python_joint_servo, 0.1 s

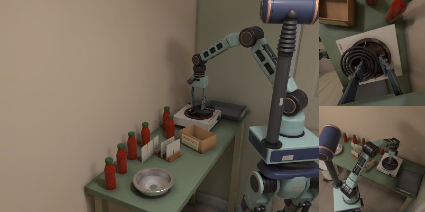R joints -38 37 -3 87 2 56 71, 475 325 125, 0 0 -100, 60 80 0, 50. Torso joints 432. Base. Camera -1225 791 851, 91 -13 -39, -14 -99 0
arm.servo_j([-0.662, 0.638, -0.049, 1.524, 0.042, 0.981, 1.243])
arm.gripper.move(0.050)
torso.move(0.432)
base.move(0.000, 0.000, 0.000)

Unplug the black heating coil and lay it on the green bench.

arm.servo_j([-0.664, 0.613, -0.051, 1.496, 0.039, 1.041, 1.246])
arm.gripper.move(0.032)
